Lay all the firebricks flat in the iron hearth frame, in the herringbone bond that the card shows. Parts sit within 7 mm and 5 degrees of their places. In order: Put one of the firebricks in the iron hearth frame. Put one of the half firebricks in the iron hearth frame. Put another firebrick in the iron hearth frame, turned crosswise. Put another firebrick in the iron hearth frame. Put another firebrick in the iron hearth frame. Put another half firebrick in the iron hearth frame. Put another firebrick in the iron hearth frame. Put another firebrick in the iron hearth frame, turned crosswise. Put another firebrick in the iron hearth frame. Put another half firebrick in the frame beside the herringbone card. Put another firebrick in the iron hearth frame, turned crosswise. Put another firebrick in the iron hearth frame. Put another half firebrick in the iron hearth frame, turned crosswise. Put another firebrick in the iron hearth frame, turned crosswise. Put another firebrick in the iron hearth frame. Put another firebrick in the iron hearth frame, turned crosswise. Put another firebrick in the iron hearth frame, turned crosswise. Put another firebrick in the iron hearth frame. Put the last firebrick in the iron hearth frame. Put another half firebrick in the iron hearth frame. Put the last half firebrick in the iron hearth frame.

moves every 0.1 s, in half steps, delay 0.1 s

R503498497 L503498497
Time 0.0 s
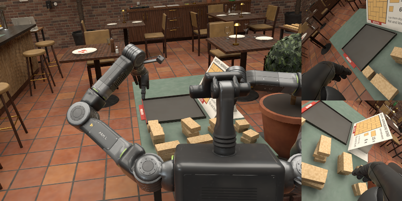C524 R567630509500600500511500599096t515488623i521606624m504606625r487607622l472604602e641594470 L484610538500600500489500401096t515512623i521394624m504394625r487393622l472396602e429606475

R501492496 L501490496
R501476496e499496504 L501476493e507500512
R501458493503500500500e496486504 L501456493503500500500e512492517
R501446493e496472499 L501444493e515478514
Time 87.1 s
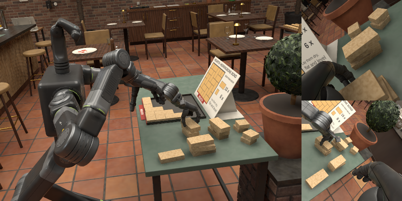C524 R486603488500600500586500551096t515488623i521606624m504606625r487607622l472604602e438597415 L538671571500600500407500462051t515487624i524422625m506421625r490460561l479460555e463622624

L466452592500470500500t503469493r500499497l500499498e481478564
L459462617500462500500e471482577
L456474629500458500500e464490579
L455484633499456501500m500515496r500499499l500499498e459496576
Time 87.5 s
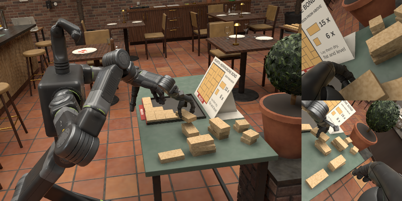C524 R486603489500600500586500552096t515488623i521606624m504606625r487607622l472604602e438597415 L532664589501600500417500444051t516487624i524422625m506422625r490460558l478459552e458619638

L454490635499454501500e454498572
L454494635500454500500e450500568
L452498633501454501500t502469493r500499499e448500564
L452502633501456501500e450498560
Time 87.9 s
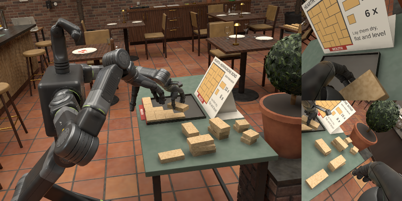C524 R486603489500600500586500551096t515488623i521606624m504606625r487607622l472604602e438597415 L524663616501600499438500422051t516487624i524422625m506422625r490459557l478459551e449619653

L453504632500456500500e448500556
L453506632500456500500r499499499e447500551
L453508632500456500500e448500544
L453512632500456503500e449500540
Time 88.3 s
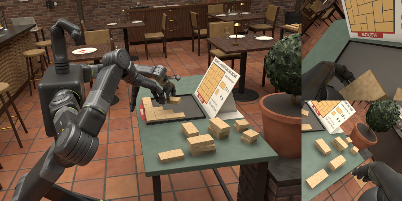C524 R486603489500600500586500551096t515488623i521606624m504606625r487607622l472604602e438597415 L515664642501600499464500407051t516487624i524422625m506422625r490458556l478459551e438619663

L455516630501456501500e452500534
L455522627500456500500e456502530
L456526626500458500500e460504525
L461532606500464500500e471506517
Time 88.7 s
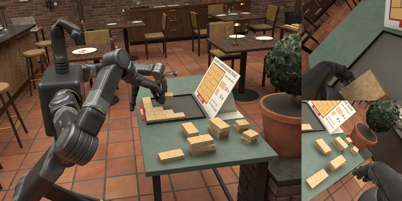C524 R486603489500600500586500551096t515488623i521606624m504606625r487607622l472604602e438597415 L506669668501600499494499400051t516487624i524422625m506422625r489457556l478459551e429619669

L471536577501474501500
L484528543501484499500
L492514517
hold
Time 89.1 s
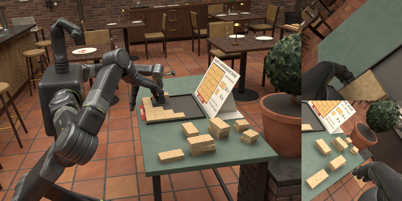C524 R485603489500600500586500551096t515488623i521606624m504606625r487607622l472604602e438597415 L502675681500600499510499400051t516487624i524422625m506422625r489457556l478459551e426621670

hold
hold
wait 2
L499508499501502501500
L497520500
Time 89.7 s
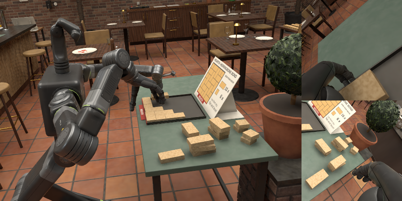C524 R486603489500600500586500551096t515488623i521606624m504606625r487607622l472604602e438597415 L502676682501600499510499401051t516487624i524422625m506422625r489457556l478459551e426621671

L494528500
L494526500
L493520499
L493512499
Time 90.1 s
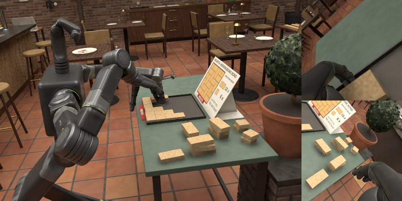C524 R486603489500600500586500551096t515488623i521606624m504606625r487607622l472604602e438597415 L501682682500600500510500400051t516487624i524422625m506422625r489457556l478459551e426624670

L493506499
L496502499
hold
hold
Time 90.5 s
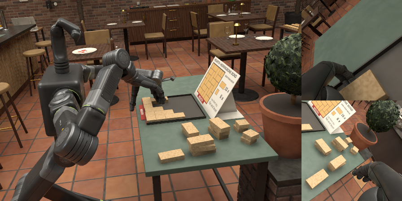C524 R486603489500600500586500551096t515488623i521606624m504606625r487607622l472604602e438597415 L500684682500600500509500400051t516487624i524422625m507422625r489457556l478459551e425624670

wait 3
L497500500t500484498i499508499m500508499
L499500501500498500500t499500500i500501500m500501500
Lt500501500i500499500m500499500
L499498499t500501500i500498500m500498500
L499494499504500501500t500501500i500497500m500498500
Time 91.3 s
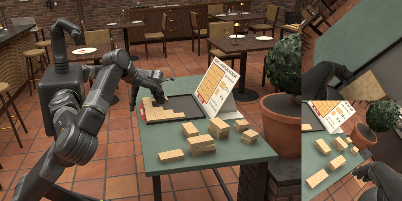C524 R485603489500600500586500551096t515488623i521606624m504606625r487607622l472604602e438597415 L500684682500600500510500401055t516490624i524420625m507420625r489457556l478459551e426624670

L499492499508500500500t500502500i500497500m500497500
L500490497510500501500t500505500i500495500m500495500r500500503l500501503
L500492500510500501500t500503500r500501504
L499494507t499501500r500502507l501502506
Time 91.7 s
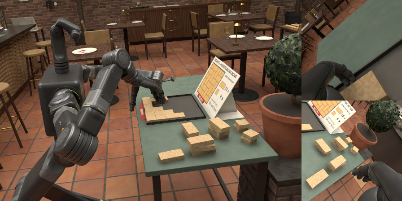C524 R485603489500600500586500551096t515488623i521606624m504606625r487607622l472604602e438597415 L500683682499600505510505401063t516494625i524416625m507416625r490458557l478459552e426624670

L498498514t499499500l501501503
L496498521t499498500r500500503
L497498524t500497500r500500502l500500502
L497498524r500500502
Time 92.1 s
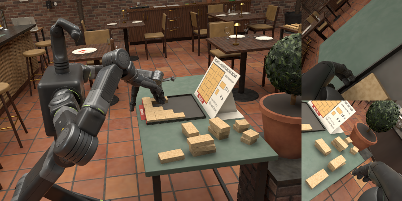C524 R485603489500600500586500551096t515488623i521606624m504606625r487607622l472604602e438597415 L500682685499600507510507401065t515494624i524414625m507415625r490459563l478461556e426624670

L496498521t500497500
L496498519t500497500r500500502l501500502
L496498516t500497500
Lt500497500
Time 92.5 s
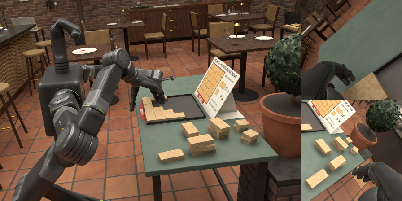C524 R485603489500600500586500551096t515488623i521606624m504606625r487607622l472604602e438597415 L500682689499600507510507401064t515493624i524414625m507415625r490459566l479461559e425624671

L499498504t500497500
hold
Lt500496500
hold
L499494499t500502500i499494500m499494500
L500486494
L504470484500504500500t500503500e502484504
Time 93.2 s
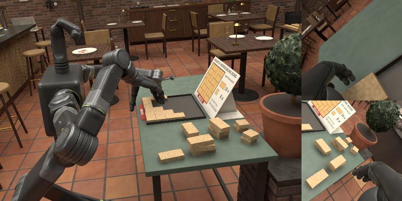C524 R485603489500600500586500551096t515488623i521606624m504606625r487607622l472604602e438597415 L500682689499600507511507401068t515494624i524411625m506411625r490459566l479461559e425624671

L509452470500508500500t500503500i500499500e502480504
L515442446497518500500e506478503
L525444414494530500500e514482497
L534454390494538500500e522488491
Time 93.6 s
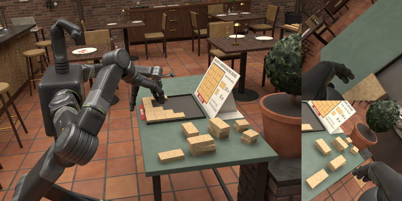C524 R485603489500600500586500551096t515488623i521606624m504606625r487607622l472604602e438597415 L501674684500600507505507400073t515497624i523409625m506409625r490459566l479461559e425621671

L540464378494542500500e532494483
L541474374494542500500e537496478
L541478374494544500500
L541482374496544502500
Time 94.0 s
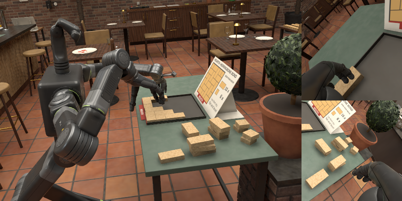C524 R485603489500600500586500551096t515488623i521606624m504606625r487607622l472604602e438597415 L509667661501600503478503403074t515497624i523409625m506409625r490459566l479461559e431619668

L540486376496544502500
L541490374496544502500e552500459
L541494374497544500500e554498454
L541496374500544500500e553498449
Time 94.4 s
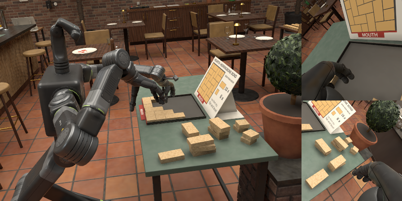C524 R485603489500600500586500551096t515488623i521606624m504606625r487607622l472604602e438597415 L518664632500600500446500416074t515497624i523409625m506409625r490459566l479461559e443619659

L541496374500544500500e552504442
L541498374500544500500e552500439
L540502373499544499500e549502436
L540506376499544499500e546502433
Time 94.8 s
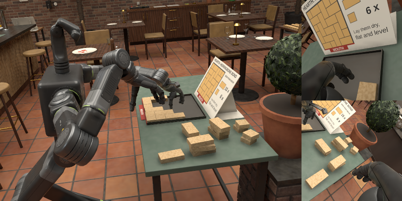C524 R486603488500600500586500551096t515488623i521606624m504606625r487607622l472604602e438597415 L526664607500600501423500436074t515497624i523409625m506409625r490459566l479461559e453619647

L538508377499542499500e541504429
L537516378500542500500e539506427
L537522381499542499500e536506424
L532528401499536499500e526510434
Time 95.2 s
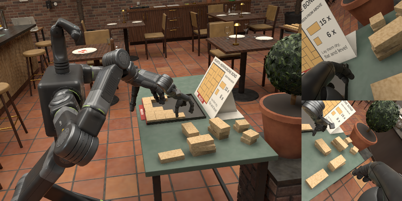C524 R486603488500600500586500551096t515488623i521606624m504606625r487607622l472604602e438597415 L533666585500600501409500458074t515497624i523409625m506409625r490459566l479461559e460620635

L523530428499526499500e515516449
L510526463499514499500
L502514486
hold
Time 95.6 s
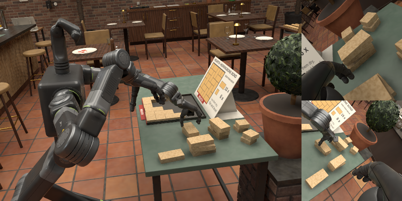C524 R486603488500600500586500551096t515488623i521606624m504606625r487607622l472604602e438597415 L538672569500600501403500476074t515497624i523409625m506409625r490459566l479461559e463622624

hold
hold
hold
hold
L497498506
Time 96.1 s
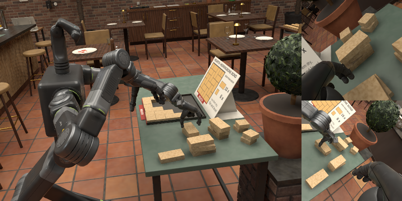C524 R486603488500600500586500551096t515488623i521606624m504606625r487607622l472604602e438597415 L538673568500600500403500476074t515497624i523409625m506409625r490459566l479461559e463623624

hold
L496498504
hold
hold
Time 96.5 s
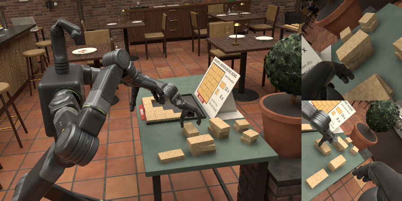C524 R486603488500600500586500551096t515488623i521606624m504606625r487607622l472604602e438597415 L538673569500600500403500476074t515497624i523409625m506409625r490459566l479461559e463623625

hold
L497516500t500495500i500505500m500505500
L494534500t500489500i500511500m500511500
L493536499t500488500i500512500m500512500
L497518500t500489500i500512500m500512500
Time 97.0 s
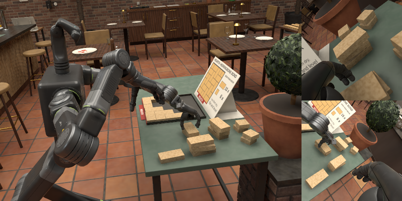C524 R486603488500600500586500551096t515488623i521606624m504606625r487607622l472604602e438597415 L538678569500600500403500476055t515488624i524418625m506418625r490459566l479461559e462625625

L497506500t500499500i500501500m501500500
Lt501488499i500504500m500504499r500500498l500500499
Lt502475496i499510499m500509498r500500497l500500497
Lt502471494i499514498m500514497
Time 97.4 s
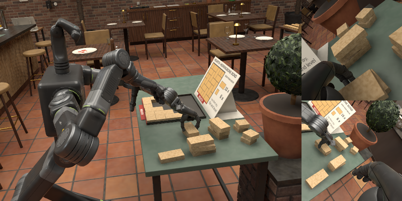C524 R486603488500600500586500551096t515488623i521606624m504606625r487607622l472604602e438597415 L538679569500600500403500476052t515486624i524419626m506419625r490459565l479461558e462626624

Li499515498r500500497l501499497
L496488510t502470493i499518497m499517496r500500497
L491466524500502500500m499517496l501499498
L479448554r500500497l500500498
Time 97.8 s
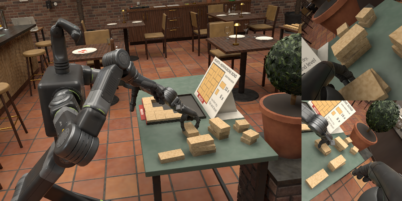C524 R486603488500600500586500551096t515488623i521606624m504606625r487607622l472604602e438597415 L537677570500600500403500476051t515486624i524420625m506420625r490459561l479460555e462625626

L465444588499504499500e468470590
L452454616500504500500t503469493r500499497l500500498e449474611
L449464628500506500500e436478613
L448476629499506501500e424486607
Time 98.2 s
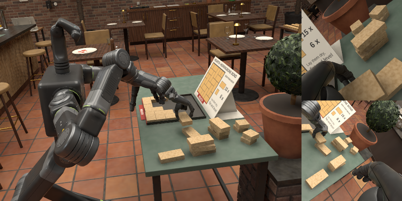C524 R485603489500600500586500552096t515488623i521606624m504606625r487607622l472604602e438597415 L529668591501600500402501479051t515486625i524420625m506420625r490459558l479460553e453621646

L449482630499506501500r500499498l500499499e417486600
L448488629e412484591
L446492631500504500500
L445496632500506500500
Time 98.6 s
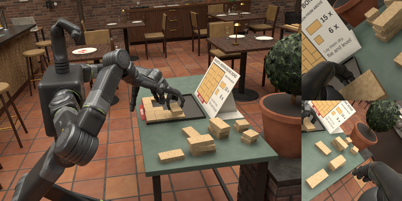C524 R486603489500600500586500551096t515488623i521606624m504606625r487607622l472604602e438597415 L521666613500600500402500482051t516486625i524420625m506420625r490458557l478459552e440619661

L446500633500506500500
L448504632500504500500
L449506628500504500500e401480544
L449512625500504500500e406476536
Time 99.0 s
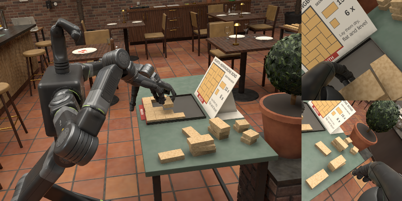C524 R485603489500600500586500551096t515488623i521606624m504606625r487607622l472604602e438597415 L509668642500600500401500486051t516486625i524420625m506420625r490458557l478459552e415615677

L450518623500504500500
L456526609501504501500
L469532580
L483526544500502500500
